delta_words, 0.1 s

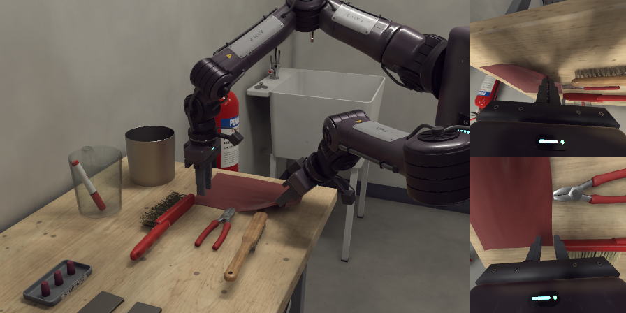R -72 535 1114, 0 100 4, -35 3 -94, 26. L 116 533 1045, -50 76 42, -62 3 -78, 2. Camera 582, 0 38 93, 100 -1 0

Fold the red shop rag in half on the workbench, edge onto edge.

R down 4 near 1 tipaway 0 L close 2
